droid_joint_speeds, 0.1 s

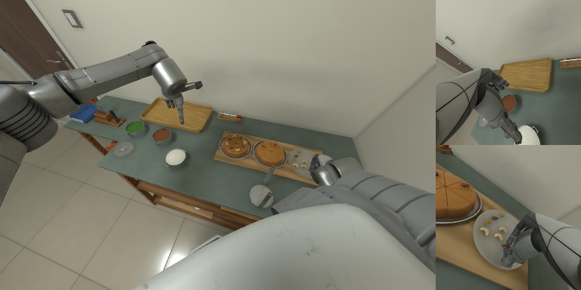R joints -37 23 27 124 15 -64 35, 228 -628 845, 1 -1 -100, 66 -75 2, 0, tips 18 40 122, 19 63 123, 7 48 70, -11 46 62. L joints 90 20 -71 76 -125 81 -105, 663 -121 1090, 0 0 -100, -100 0 0, 104, tips 9 10 133, 25 -112 135, 7 -113 135, -11 -113 131. Torso joints 811. Base. Camera 121 -38 1504, 56 -29 -78, -46 -89 0

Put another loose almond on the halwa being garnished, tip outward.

[0.00, 0.00, 0.00, 0.00, 0.00, 0.00, 0.00, 1.00, 0.000, 0.000, 0.000, 0.000, 0.000, 0.000, 0.000, 0.000, 0.000, 0.000, 0.000, 0.000, 0.00, 0.00, 0.00, 0.00, 0.00, 0.00, 0.00, 0.00, 0.000, 0.000, 0.000, 0.000, 0.000, 0.000, 0.000, 0.000, 0.000, 0.000, 0.000, 0.000, 0.000, 0.000, 0.000, 0.00]
